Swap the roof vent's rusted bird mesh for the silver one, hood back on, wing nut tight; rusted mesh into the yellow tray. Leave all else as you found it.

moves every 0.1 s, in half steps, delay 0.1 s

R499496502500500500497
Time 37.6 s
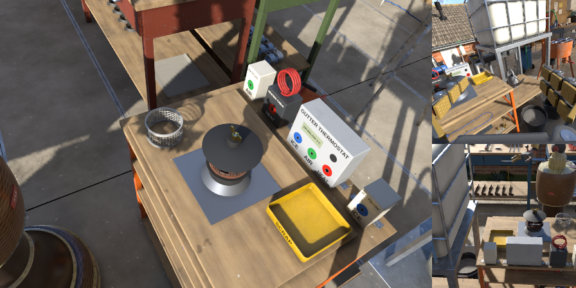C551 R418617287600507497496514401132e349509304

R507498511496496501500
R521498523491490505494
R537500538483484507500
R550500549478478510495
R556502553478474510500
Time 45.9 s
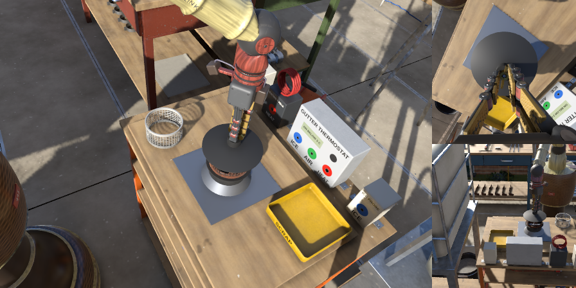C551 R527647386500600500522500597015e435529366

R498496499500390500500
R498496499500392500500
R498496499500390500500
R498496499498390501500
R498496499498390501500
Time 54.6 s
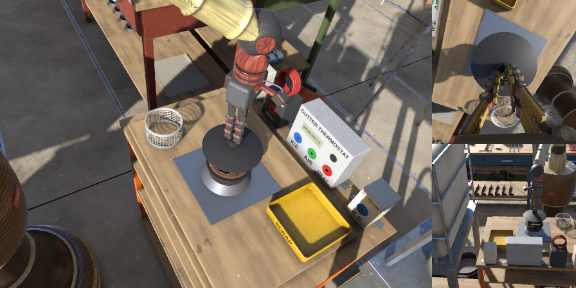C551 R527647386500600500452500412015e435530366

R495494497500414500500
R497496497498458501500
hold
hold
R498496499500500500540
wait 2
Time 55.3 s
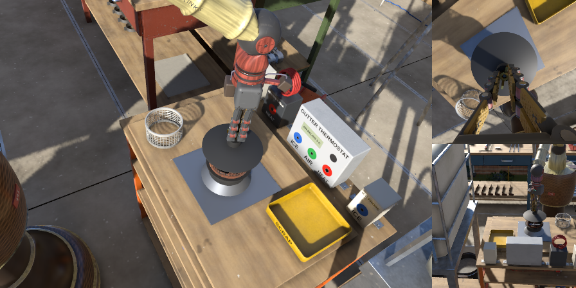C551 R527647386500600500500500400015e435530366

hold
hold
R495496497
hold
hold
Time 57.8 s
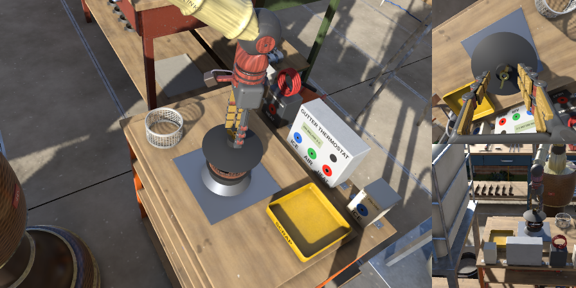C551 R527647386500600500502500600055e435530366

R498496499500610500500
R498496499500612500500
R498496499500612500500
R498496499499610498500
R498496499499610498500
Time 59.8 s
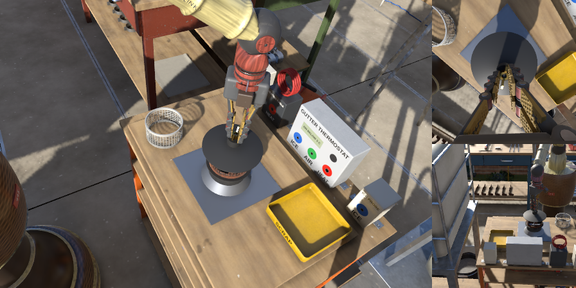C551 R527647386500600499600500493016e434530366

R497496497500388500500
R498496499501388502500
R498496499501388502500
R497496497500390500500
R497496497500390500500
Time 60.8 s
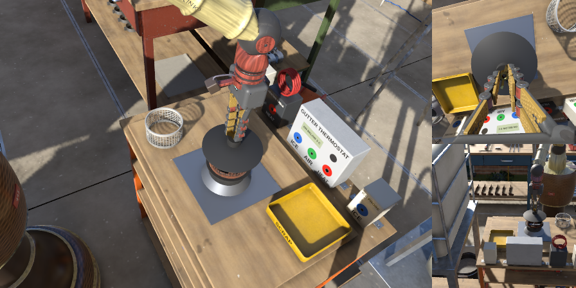C551 R527647386500600500447500585015e434530366

R497496497500390500500
R497496497498388501500
R498496499499388502500
R498496499501388502500
R498496499500388500500
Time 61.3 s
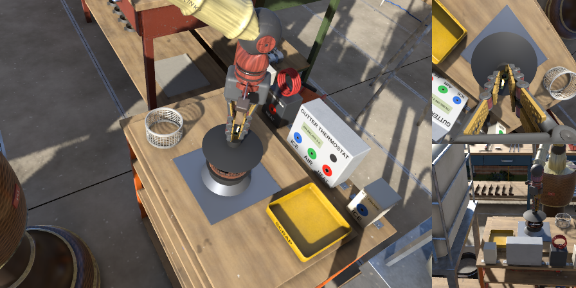C551 R527647386500600500400500497015e435530366

R497496497500390500500
R497496497500390500500
R498496499500388500500
R498496499500388500500
R498496499500388500500
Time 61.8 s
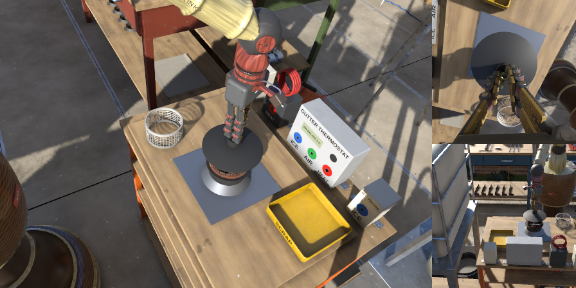C551 R527647386500600500443500418015e434530366

R498496499500396500500
R498496499500436500500
R498496499500476500500
hold
hold
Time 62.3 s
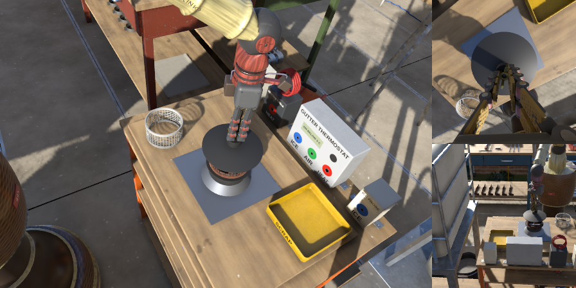C551 R527647386500600500500500400015e434530366

R498496499500502500539
hold
R498496499500500500500
hold
hold
hold
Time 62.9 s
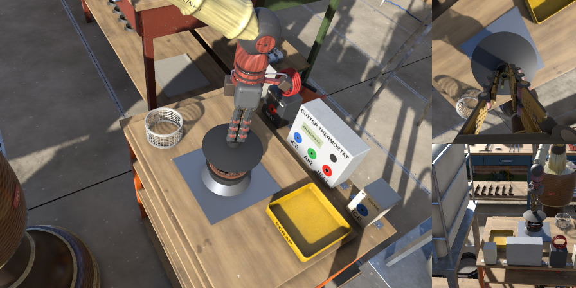C551 R527647386500600500500500400026e434530366

hold
hold
hold
hold
R497496497500508500500
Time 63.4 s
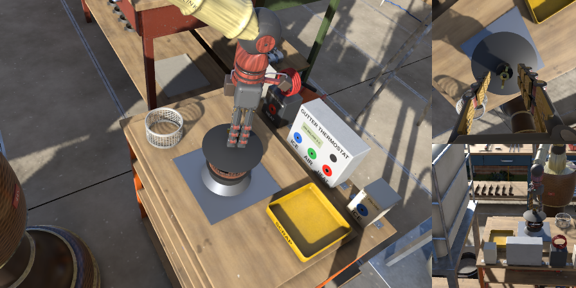C551 R527647386500600500500500400054e434530366

R497496497500546500500
R499496498500588500500
R499496498500608500500
R499496498500610500500
R497496497499610498500
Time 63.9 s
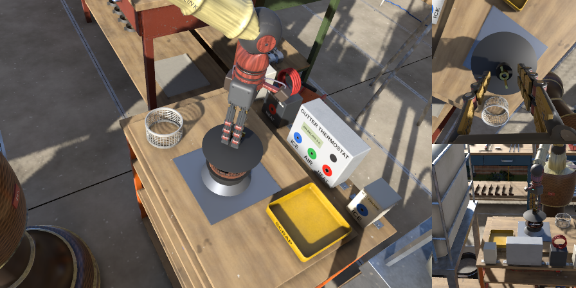C551 R527647386499600500439500421054e435531366

R497498497499610498500
R498496499500612500500
R499496498500612500500
R499496498500610500500
R497498497500610500500
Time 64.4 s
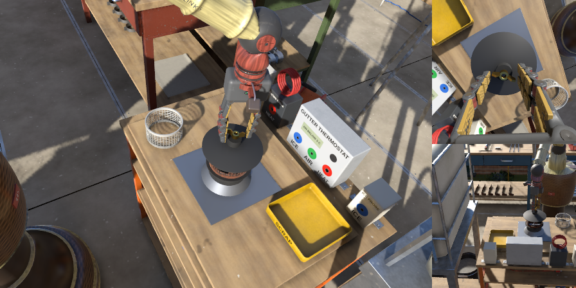C551 R527646386500600500400500502054e434531366

R497496497499612498500
R497496497499612498500
R498496499502610499500
R497496497502610499500
R499496496500610500500
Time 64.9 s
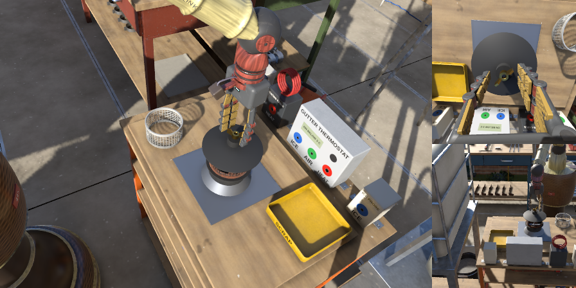C551 R527647386500600500452500587054e434530366

R498496499500610500500
R498496499500612500500
R498496499500612500500
R498496499499610498500
R498498499499610498500
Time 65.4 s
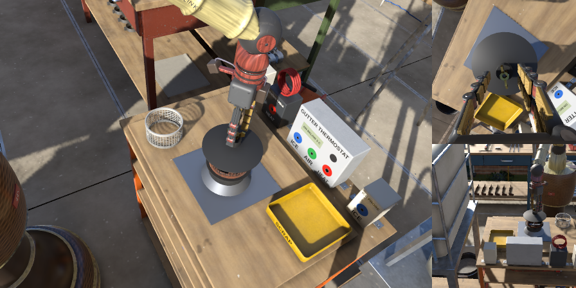C551 R527646386500600500560501580054e434530366

R498498499502612499500
R498496499502612499500
R497496497500610500500
R498496499500610500500
R498496499499610498500
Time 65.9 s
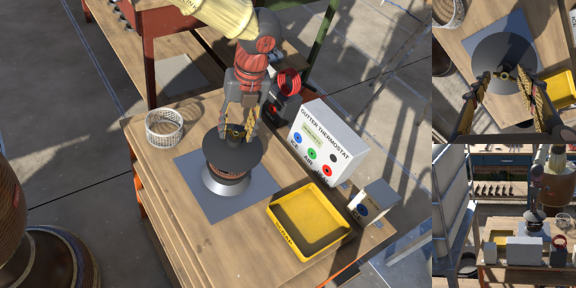C551 R526647386500600500600500499054e434530366

R498496499499610498460
R498496499500612500460
R499496498502604499460
R499498498500564500500
R498498499500516500460
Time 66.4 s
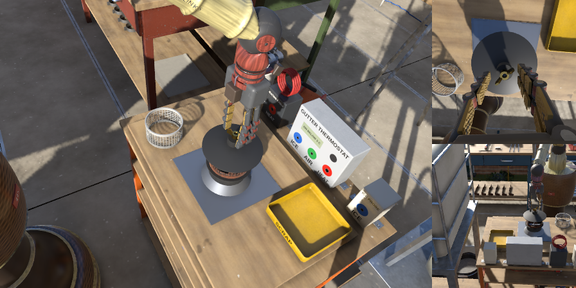C551 R527647386500600500546500411051e434531366

R498496499500456500460
R497496497500410500461
R496496499500392500500
R494496500500388500500
R495494497500388500500
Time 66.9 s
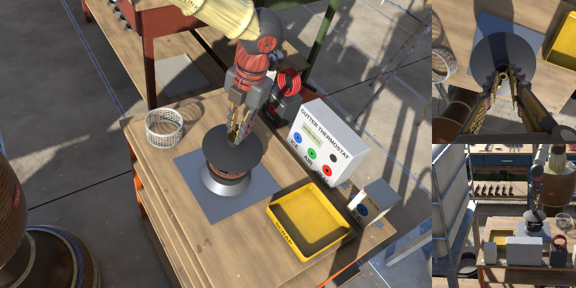C551 R527647386500600500588500453016e434530366

R497494497500388500500
R497494497501388502500
R497494497501388502500
R497494497500388500500
R497494497500388500500
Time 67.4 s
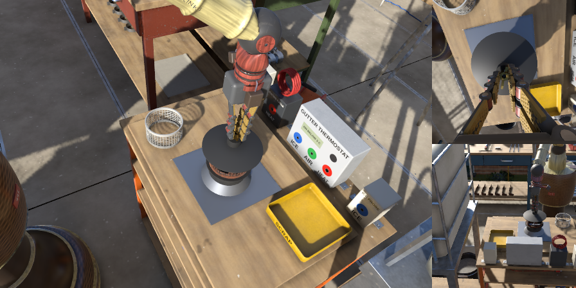C551 R527647386500600500590500544015e434530366

R497494497501388502500
R497494497501390502500
R498494499500390500500
R498494499500388500500
R498494499498388501500
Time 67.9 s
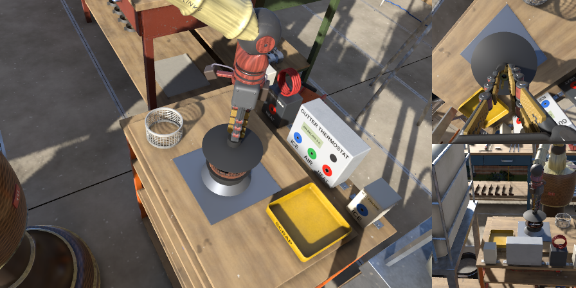C551 R527647386500600500497500600015e434530366

R498494499498388501500
R498494499500388500500
R498494499501390502500
R498494499498390501500
R498494499500388500500
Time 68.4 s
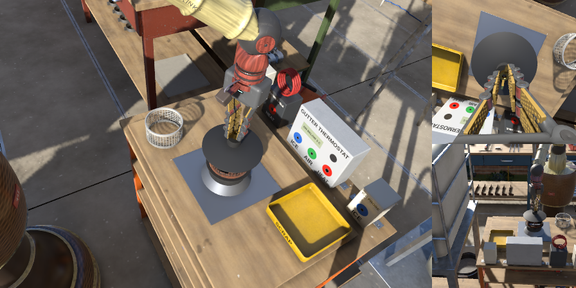C551 R527647386500600500412500548015e434530366

R498494499500388500500
R498492499500388500500
R498492499500388500500
R498492499500390500500
R498490499498390501500
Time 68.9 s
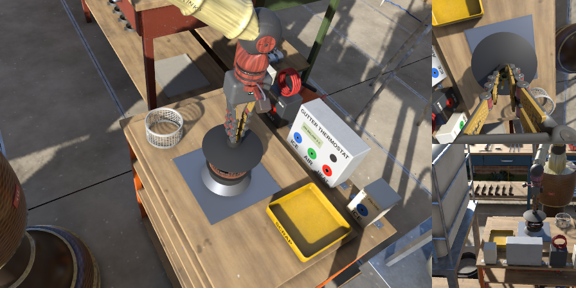C551 R527647386500600500415500448015e434530366

R498490499498388501500
R498488499500388500500
R498488499500396500500
R498488499500434500500
hold
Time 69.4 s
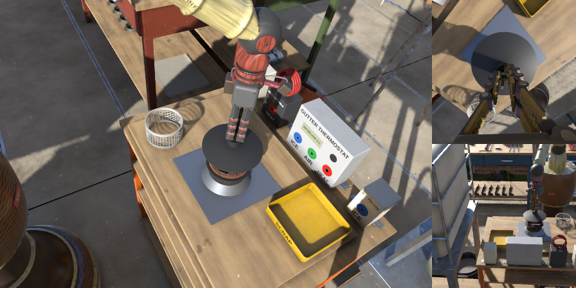C551 R527646386500600500490500401015e434530366

hold
R498488499500500500500
R498496499
hold
hold
hold
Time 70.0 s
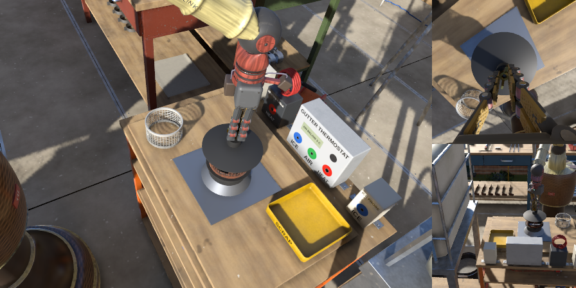C551 R527646386500600500500500400015e434530366

R498496499500500500539
hold
hold
hold
hold
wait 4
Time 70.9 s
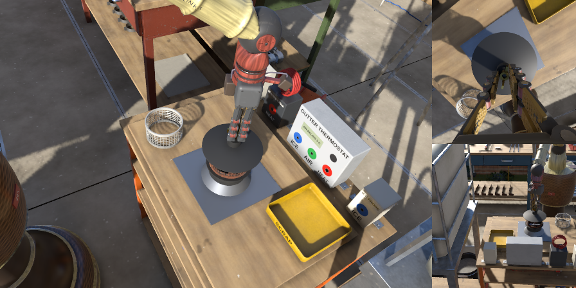C551 R527646386500600500500500400028e434531366

R497498497
hold
hold
R498496499500502500500
R498494499500534500500
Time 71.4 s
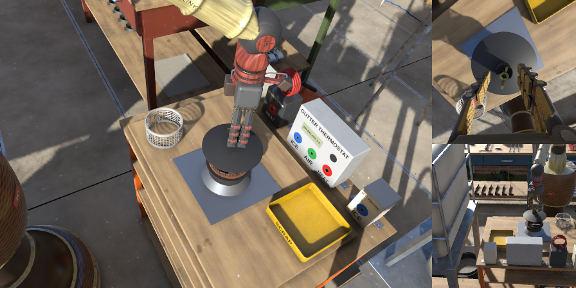C551 R527646386500600500500500400054e434531366

R498490499500576500500
R499492496500598500500
R499496496499602498500
R497500497499602498500
R498498499500602500500
